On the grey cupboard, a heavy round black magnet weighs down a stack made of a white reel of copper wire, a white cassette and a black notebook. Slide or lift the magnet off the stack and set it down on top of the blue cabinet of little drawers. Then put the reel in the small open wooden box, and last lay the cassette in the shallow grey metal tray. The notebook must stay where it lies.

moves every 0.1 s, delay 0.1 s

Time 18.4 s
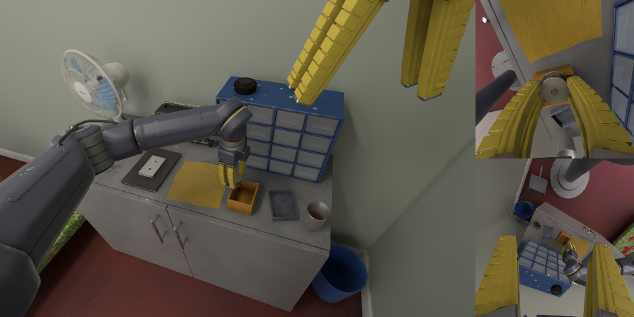C545 R535534307500600500401500489110e618497302 L501645368499600500537500593041e419588342

L519502492500491499500e514496504
L509501497e506496503
L503500499
hold
hold
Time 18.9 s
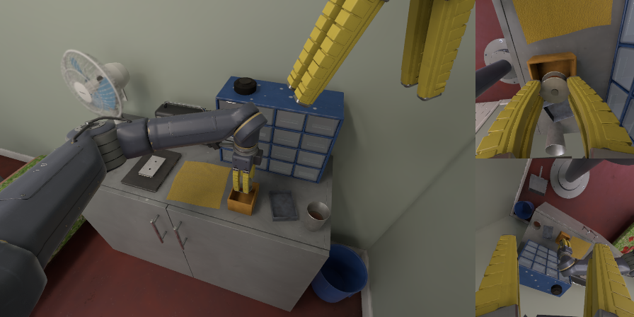C545 R535534307500600500401500489110e618497302 L506645366500600500529499596041e423587343

L499508499
L499516499
L499521499
L499520499
L499519499
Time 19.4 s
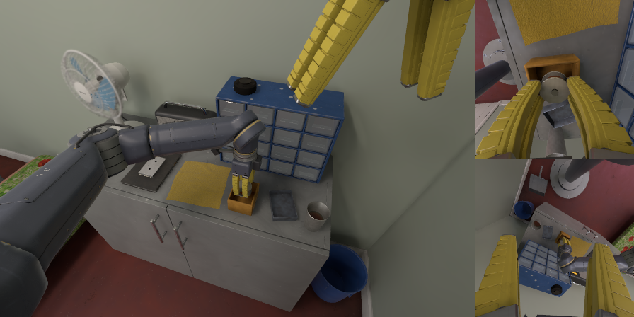C545 R535534307500600500401500489110e618497302 L506653365500600500530500596041e422592342

L500517500
L500514500
L500512500500500500500
L500508500
L500503500500499500510
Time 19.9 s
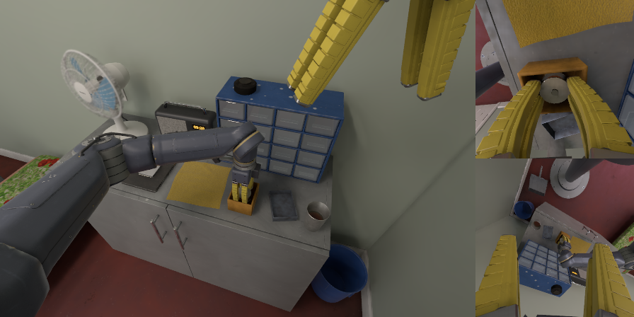C545 R535534307500600500401500489110e618497302 L505660365500600500530500596041e423596340

L500500500500500500505
L500499500
hold
hold
hold
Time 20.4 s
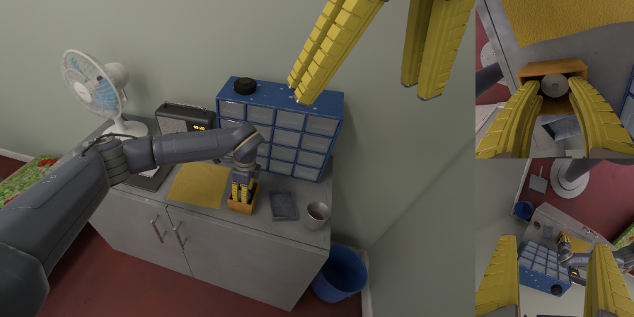C545 R535534307500600500401500489110e618497302 L505660365500600500530500596045e423596340

hold
hold
hold
L500500500500500500494
hold
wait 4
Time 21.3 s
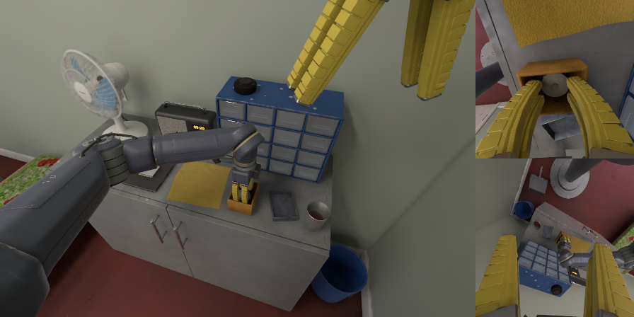C545 R535534307500600500401500489110e618497302 L505660365500600500530500596040e423596340

L500496500
L500488500
L497478502500501500500
L492470505500503501500
L483472509501508501500
L473481514502514501500
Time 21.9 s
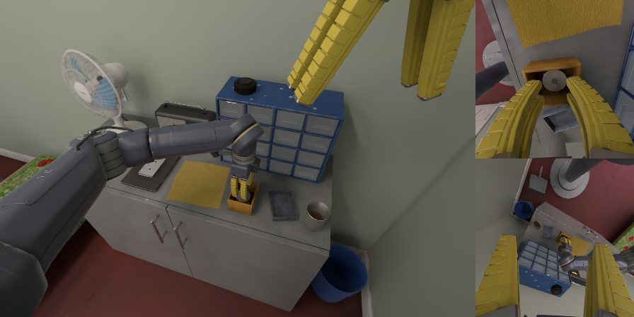C545 R535534307500600500401500489110e618497302 L503650366500600501533500595040e420588342

L464490519503518502500
L459493522503519502500
L458495524503519502535
L458497523503518502500
L461499521503518502500
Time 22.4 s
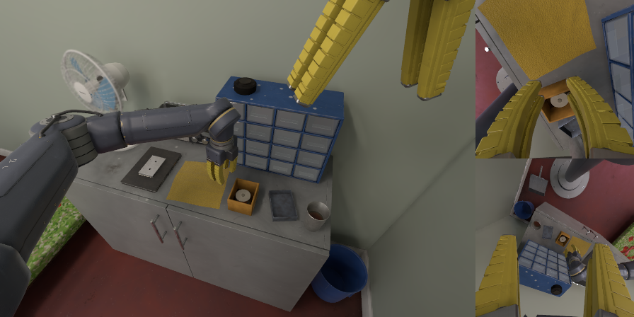C545 R535534307500600500401500489110e619497302 L484645377498600506561496579040e404579340

L466500518504518502500
L469500517504518502500
L469501517503518502500
L468502518503519502500
L466503518504519502500
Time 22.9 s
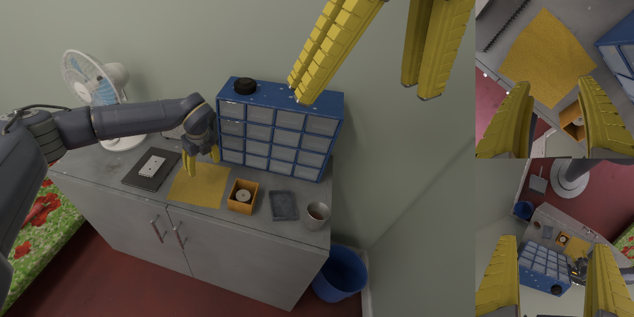C545 R535534307500600500401500489110e618497302 L466646386498599513583495555076e392575336

L465502519504519501500
L464502520503519501500
L463503520503519502500
L463503520504518502500
L463503520504518502500
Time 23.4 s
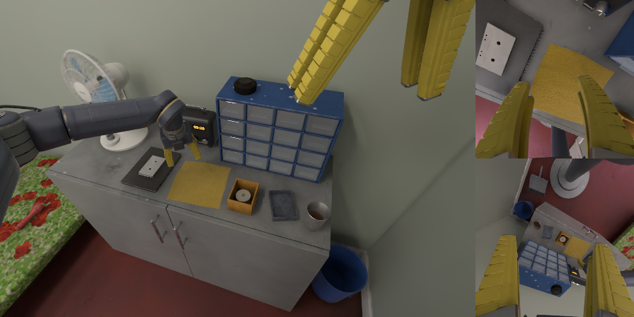C545 R535534307500600500401500489110e618497302 L448647396501598519597495523076e382572330

L463503520504519502500
L463503520503519502500
L464503519503519502500
L465503519504518502500
L467503518504517501500
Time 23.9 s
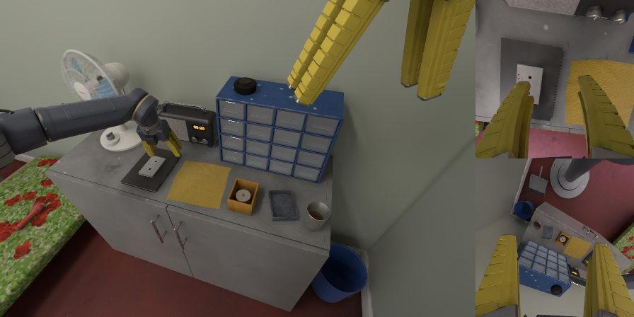C545 R535534307500600500401500489110e618497302 L429649406505597524599498489076e375571325

L472502515503514501500
L480502511502510501500
L489501506501506501500
hold
hold
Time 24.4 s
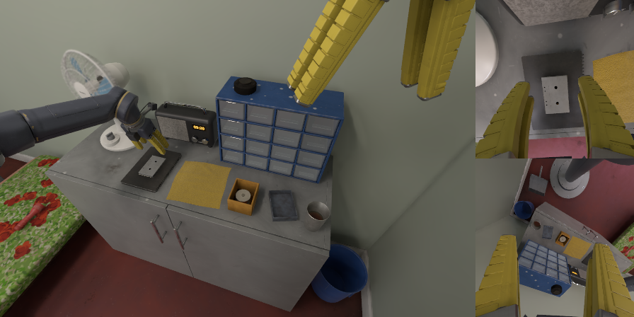C545 R535534307500600500401500489110e618497302 L418650412508596526595500470076e373572324

hold
hold
L501507503
L502516505
L503527508
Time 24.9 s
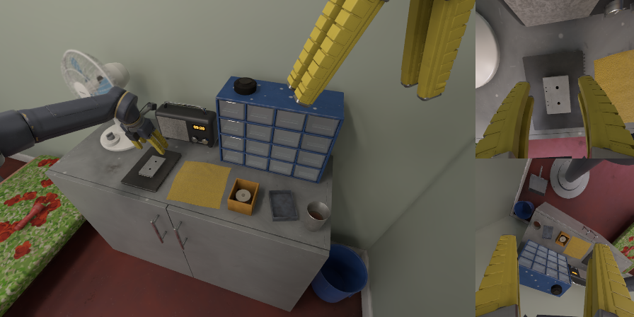C545 R535534307500600500401500489110e618497302 L418651413508596526596500471076e374573325

L503532509
L502528508
L502520505501500500500
L501513504
L501510503
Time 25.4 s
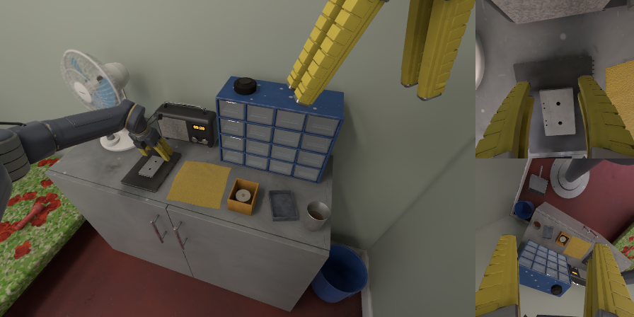C545 R535534307500600500401500489110e618497302 L419664416508596526596500470076e380581327

L500506502
L500502500
L500501500500500500490
L500501500500500500490
L500501500500500500490
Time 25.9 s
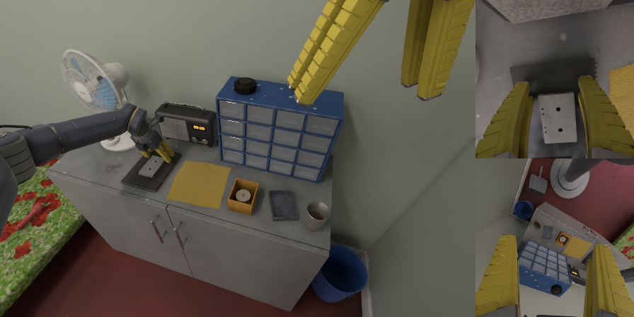C545 R535534307500600500401500489110e618497302 L419666417508596526596500470076e381582327

hold
L500501500500500500484
hold
hold
hold
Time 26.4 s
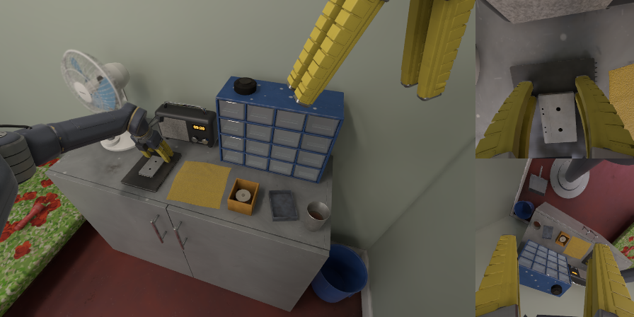C545 R535534307500600500401500489110e618497302 L419666417508596526596500470065e381581327

hold
L500502500
hold
L500502500500500500490
hold
hold
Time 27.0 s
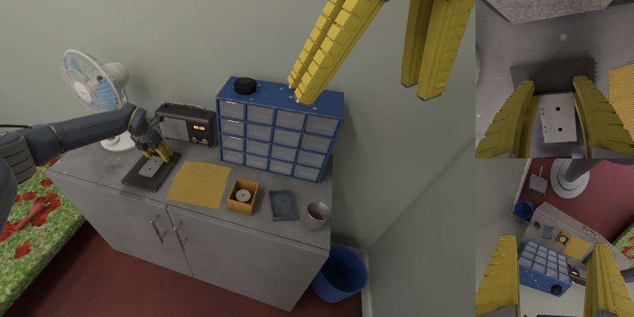C545 R535534307500600500401500489110e618497302 L419666417508596526596500470061e381581327

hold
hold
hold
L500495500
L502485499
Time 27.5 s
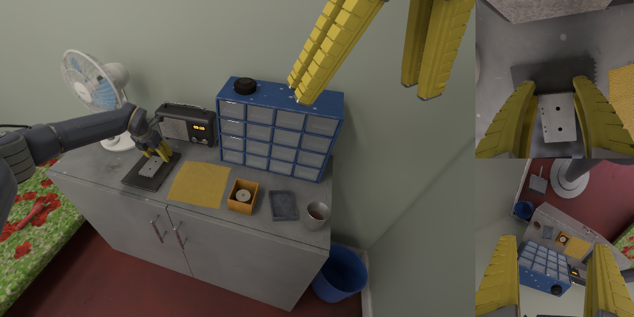C545 R535534307500600500401500489110e618497302 L420665417508596526596500470060e381581327

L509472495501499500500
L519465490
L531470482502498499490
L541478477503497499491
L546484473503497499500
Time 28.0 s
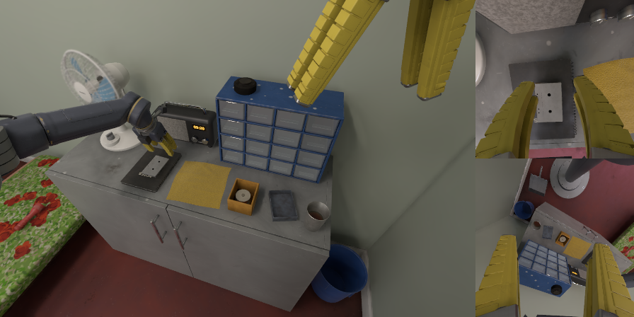C545 R535534307500600500401500489110e618497302 L431651410508595530596500473054e376574326

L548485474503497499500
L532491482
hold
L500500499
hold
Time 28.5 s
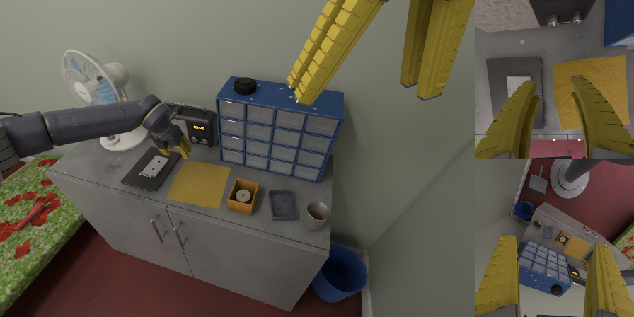C545 R535534307500600500401500489110e618497302 L444647403508594533597501476055e377573327

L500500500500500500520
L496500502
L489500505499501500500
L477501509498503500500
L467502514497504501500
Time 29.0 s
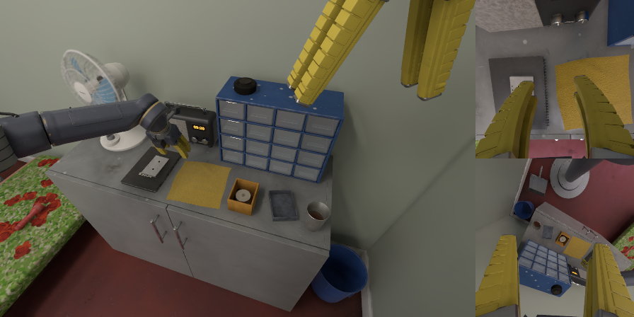C545 R535534307500600500401500489110e618497302 L440647405508595532597500474076e376573326

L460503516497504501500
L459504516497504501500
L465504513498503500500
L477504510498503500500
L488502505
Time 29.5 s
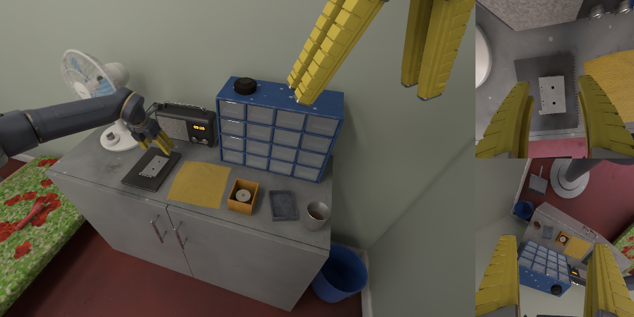C545 R535534307500600500401500489110e618497302 L422649412509596526595499468076e374572324

L496501502
hold
hold
L500501500
L501507502
L503516505
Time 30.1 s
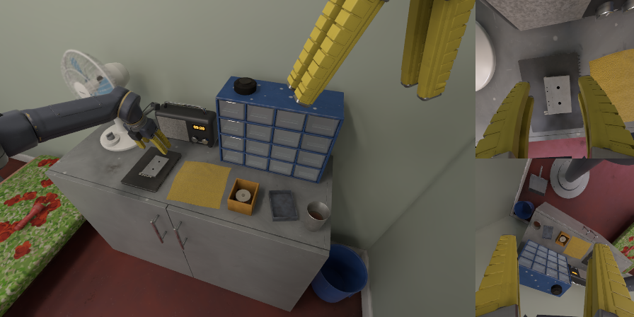C545 R535534307500600500401500489110e618497302 L421650413509596526595500468076e374573325

L505526507
L505532508
L504528508
L502521506
L501513504
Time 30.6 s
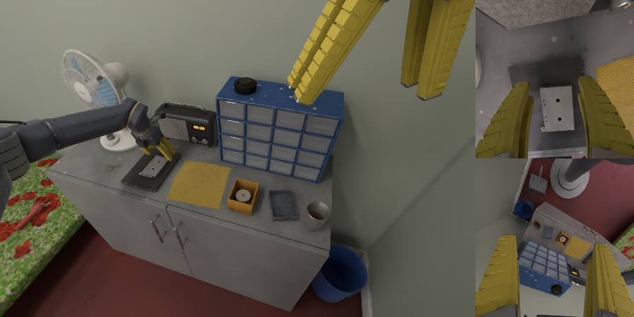C545 R535534307500600500401500489110e618497302 L423663416509596526595499467076e381580328

L501510502
L501505502
hold
L500501500
L500501500500500500478
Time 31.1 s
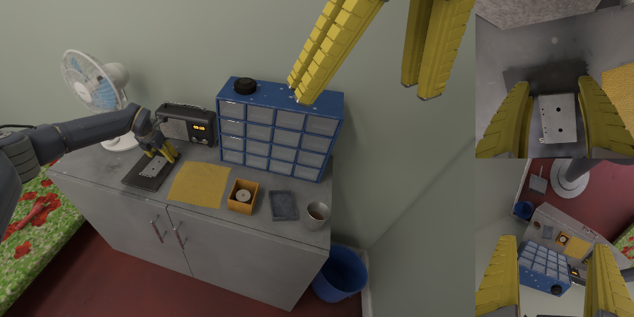C545 R535534307500600500401500489110e618497302 L423666417509596526595500468076e382582328

hold
hold
hold
hold
hold
hold
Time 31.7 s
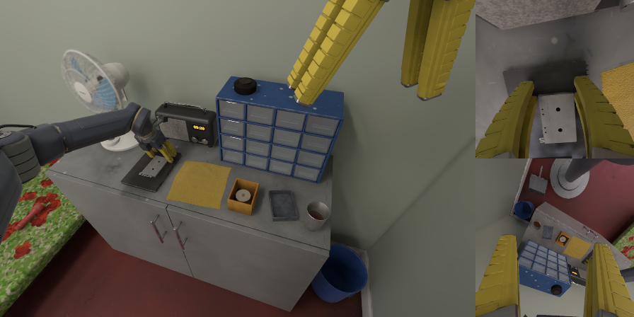C545 R535534307500600500401500489110e618497302 L423666417509596526595500468061e382582328

hold
hold
L500502500500500500490
hold
hold
hold
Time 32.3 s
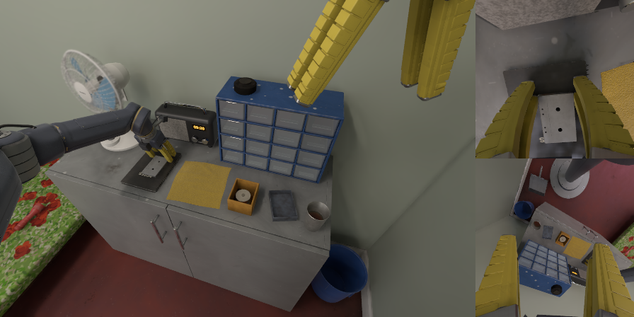C545 R535534307500600500401500489110e618497302 L423666417509596526595500468061e382582328

hold
hold
L500495500
L501486499
L508473495501500500500
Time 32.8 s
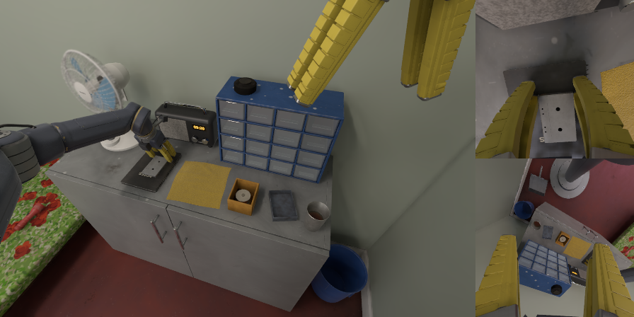C545 R535534307500600500401500489110e618497302 L423665417509596526595500468060e381580328

L517465490501499500500
L529469483502498500500
L539477478503497499500
L545483474503497499500
L545484473503496498500
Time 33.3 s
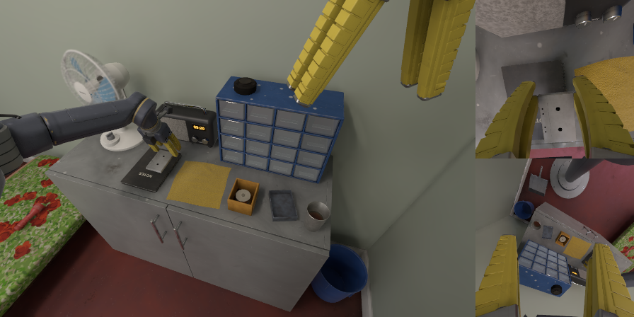C545 R535534307500600500401500489110e618497302 L436651409508595531596501471060e378574327

L545486473503497498500
L546488472503497499500
L546490473502497499500
L547492473502497499500e519498513
L546493473502497499500e522498514
